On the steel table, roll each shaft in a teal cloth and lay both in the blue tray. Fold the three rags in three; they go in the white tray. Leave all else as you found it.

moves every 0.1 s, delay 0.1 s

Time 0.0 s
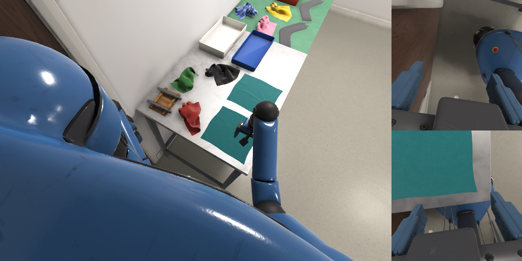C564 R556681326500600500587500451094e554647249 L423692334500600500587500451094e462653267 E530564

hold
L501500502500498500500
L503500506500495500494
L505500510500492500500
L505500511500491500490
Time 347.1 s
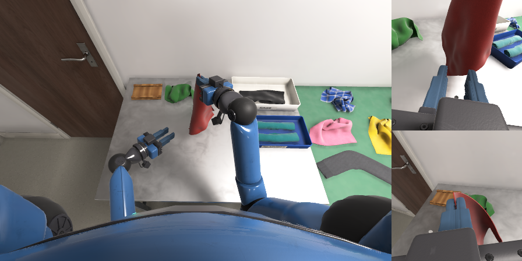C560 R502614366452531582587513547002e548652264 L473665340566525571573497432028e451651222 E500560

L500503499
hold
hold
hold
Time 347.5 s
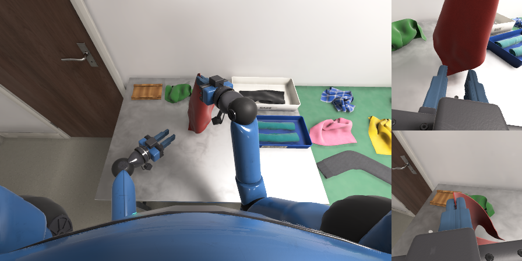C560 R502614366452531582587513547002e548652264 L473667339564524573575500434028e451650218 E500560

hold
hold
hold
hold
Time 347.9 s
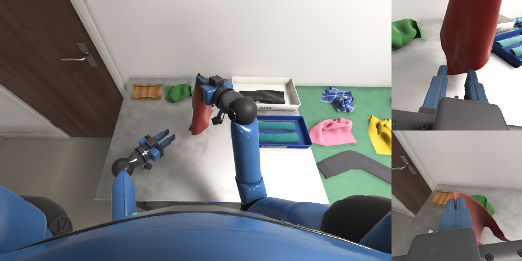C560 R502614366452531582587513547002e548652264 L473666340564524573575500434028e451650219 E500560

hold
hold
Re501497496 L500501500e500497500
Re502494493 Le500493500
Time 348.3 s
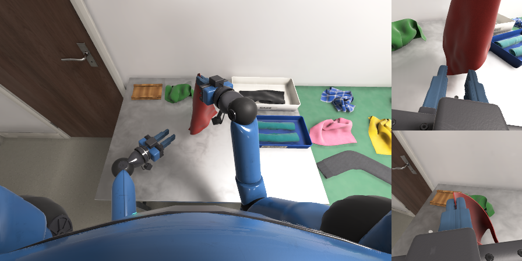C560 R502614366452531582587513547002e548652264 L473667340564524573575500434028e451650219 E500560

Re503492491 Le500490500
R500501499e503490489 Le500488500
Re504487488 Le500485501
R500501500e504485487 Le499483502
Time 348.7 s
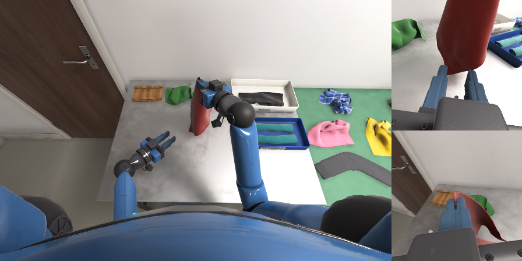C560 R502619366452531582587513547002e549653261 L473672340564524573575500434028e451651219 E500560

R500501500e504483486 Le499482502
Re504482487 Le499481503
Re504481487 Le499481503
Re504481488 Le499481504
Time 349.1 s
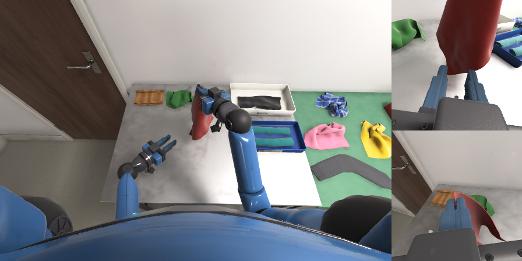C560 R502627366452531582587513547002e551653255 L473679340564524573575500434028e451650220 E500560

Re504481489 Le499481504
Re503482490 Le499483504
Re503484492 Le499484504
R500499500e502486493 L500499500e499487504
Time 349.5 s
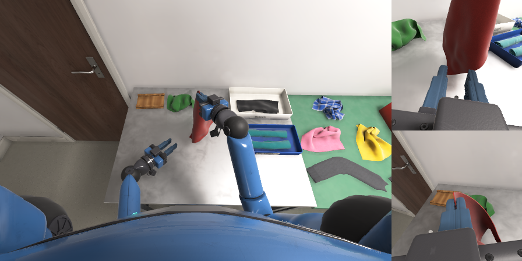C560 R502636366452531582587513547002e552654250 L473689340564524573575500434028e451652222 E500560

Re502488495 Le499489503
Re501491496 Le499492502
hold
hold
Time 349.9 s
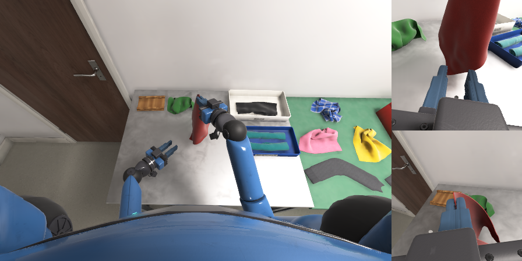C560 R502641366452531582587513547002e553654248 L473694340564524573575500434028e450651224 E500560

hold
hold
hold
hold
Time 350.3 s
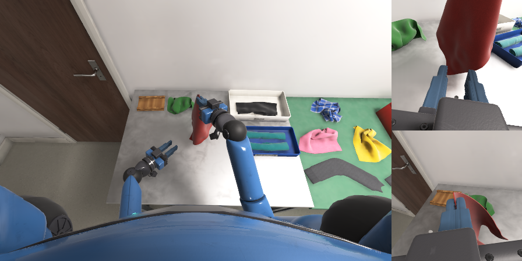C560 R502641366452531582587513547002e553654248 L473694340564524573575500434028e450651224 E500560

hold
hold
hold
hold
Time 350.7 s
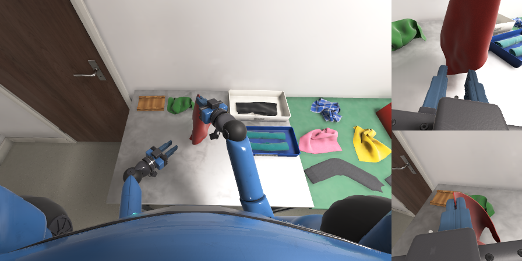C560 R502641366452531582587513547002e553654248 L473694340564524573575500434028e450651224 E500560

hold
hold
hold
hold
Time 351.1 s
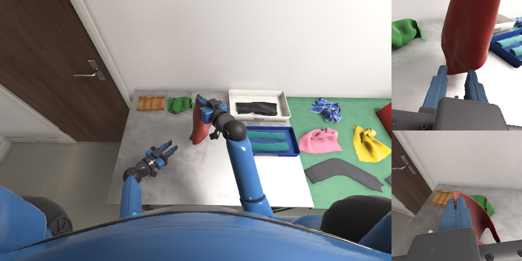C560 R502641366452531582587513547002e553654248 L473694340564524573575500434028e450651224 E500560

hold
hold
hold
hold
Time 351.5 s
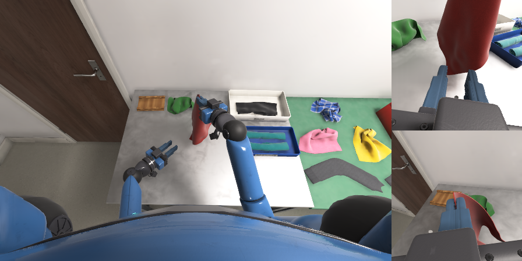C560 R502641366452531582587513547002e553654248 L473694340564524573575500434028e450651224 E500560

hold
hold
hold
hold
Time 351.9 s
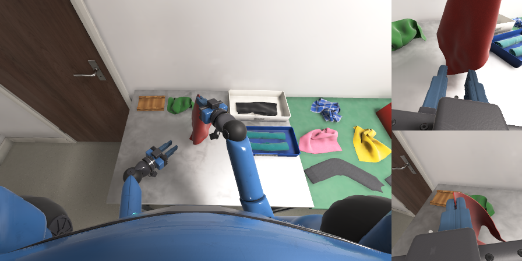C560 R502641366452531582587513547002e553654248 L473694340564524573575500434028e450651224 E500560

hold
hold
hold
hold
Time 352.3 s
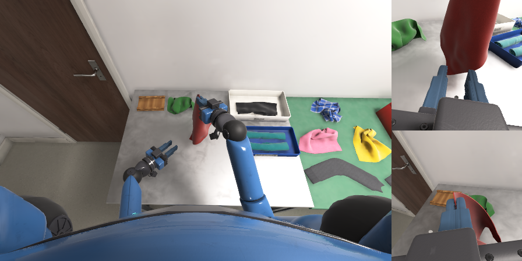C560 R502641366452531582587513547002e553654248 L473694340564524573575500434028e450651224 E500560

hold
hold
hold
hold
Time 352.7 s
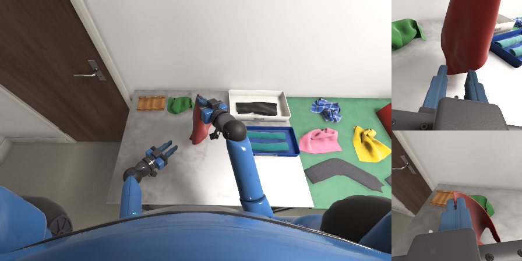C560 R502641366452531582587513547002e553654248 L473694340564524573575500434028e450651224 E500560

hold
hold
hold
hold
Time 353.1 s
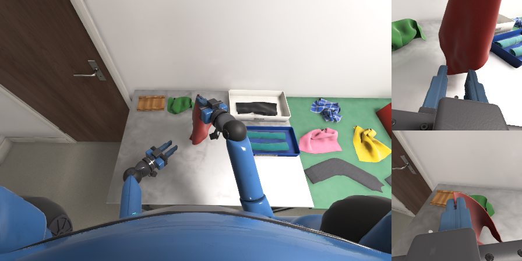C560 R502641366452531582587513547002e553654248 L473694340564524573575500434028e450651224 E500560

hold
hold
hold
hold
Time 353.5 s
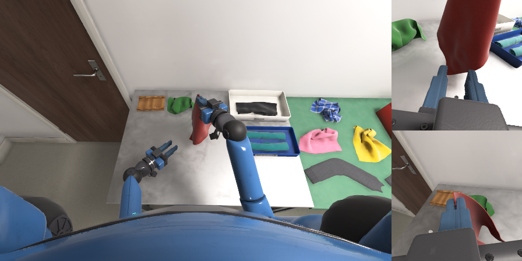C560 R502641366452531582587513547002e553654248 L473694340564524573575500434028e450651224 E500560

hold
hold
hold
hold
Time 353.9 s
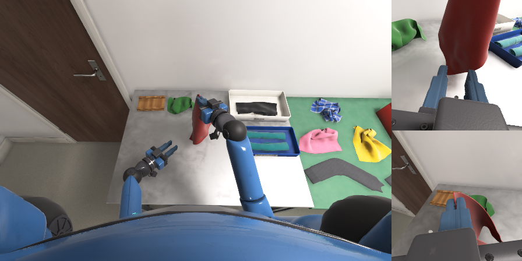C560 R502641366452531582587513547002e553654248 L473694340564524573575500434028e450651224 E500560

hold
hold
hold
hold
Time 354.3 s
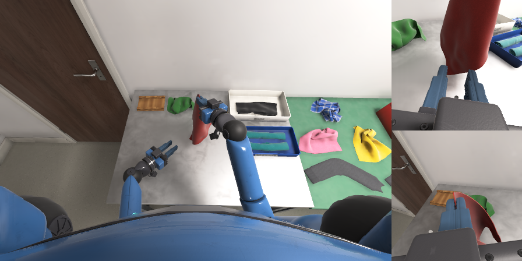C560 R502641366452531582587513547002e553654248 L473694340564524573575500434028e450651224 E500560

R502498502499504499500
R504497504498508498500
R505497505497511498500
R506497505497513498500
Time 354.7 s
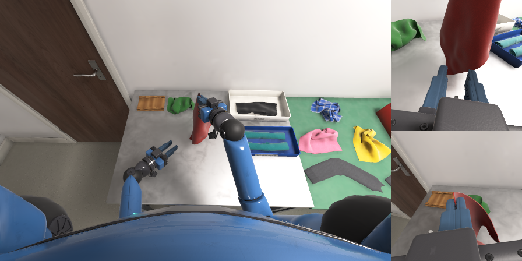C560 R503640367459534585591512539002e552654249 L473694340564524573575500434028e450651224 E500560

R507496506498515497500
R508495507499516497500
R508495507500516498500
R508495506500516499500
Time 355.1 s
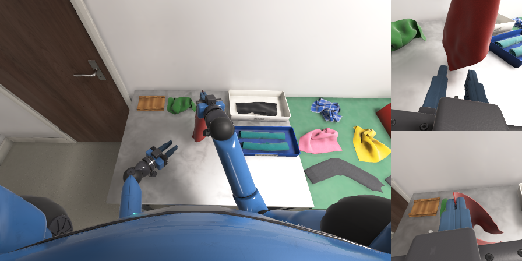C560 R506638370480537591598510517002e550653253 L473694340564524573575500434028e450651224 E500560

R508496506500515499500
R507496506500515499500
R507497506499514499500
R508497506499514499500
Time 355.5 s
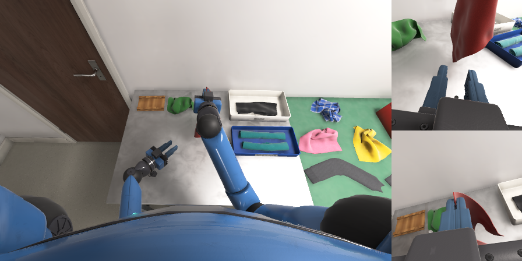C560 R509637373500537593600508497002e546653258 L473694340564524573575500434028e450651224 E500560

R508497506499514499500
R508498505498514498500
R508499505497514498500
R508498505498514499500
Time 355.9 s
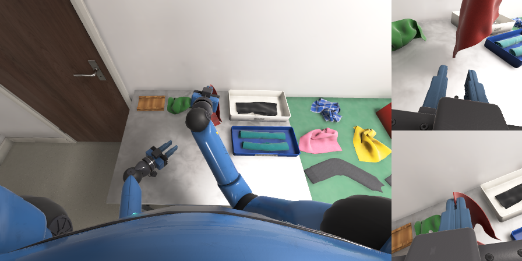C560 R513636375520539590597506476002e541651264 L473694340564524573575500434028e450651224 E500560

R508498505498514499500
R507498505498514499500
R506498505499514500500
R506499504499514501500
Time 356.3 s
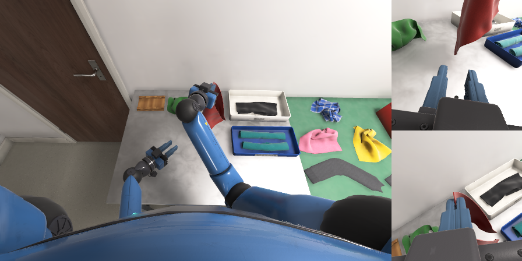C560 R517635378542541581588503453002e535648272 L473694340564524573575500434028e450651224 E500560

R506500504499514501500
R506500504498514501500
R506500504498515502500
R505500504498516502500
